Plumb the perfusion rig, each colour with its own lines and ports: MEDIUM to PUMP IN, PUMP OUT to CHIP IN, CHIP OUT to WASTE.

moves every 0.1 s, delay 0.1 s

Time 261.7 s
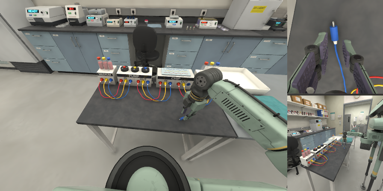C547 R557612324500600500468500595024e589565240 E505547

R500514500500492500500e500505500
R500509500
R500505500
hold
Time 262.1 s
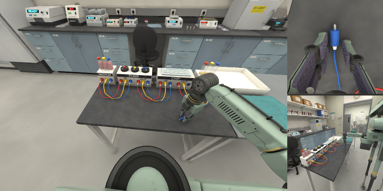C547 R557618324500600500459500591024e590568240 E505547

hold
R500500500500500500476
hold
hold
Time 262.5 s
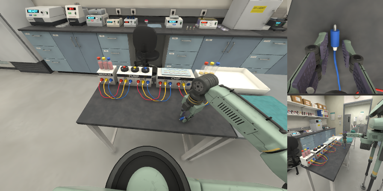C547 R557618324500600500459500591021e590568240 E505547

hold
hold
hold
hold
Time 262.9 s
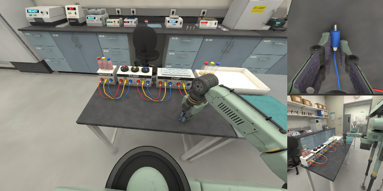C547 R557618324500600500459500591013e590568240 E505547

hold
hold
hold
R501493500500503500500
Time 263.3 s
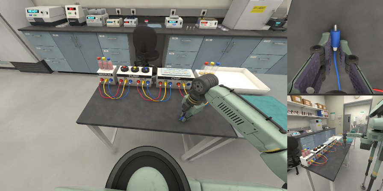C547 R557618324500600500459500591012e590568240 E505547

R501486501500507500500
R502478504500513500500
R503474508500518500500
R505474512500519500500
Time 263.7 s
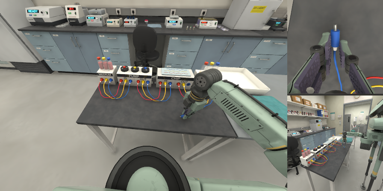C547 R558611325500600500472500596012e589565241 E505547

R506477515500519500500e498480513
R507483517500520500500e498483514
R508490518500520500500e498487514
R509496518500520500500
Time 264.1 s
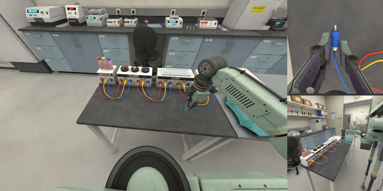C547 R561603331500600500500500600012e589558246 E505547

R509499519500519500500
R509500519500519499500
R508500518500519499500
R508500519501520499500e498493514
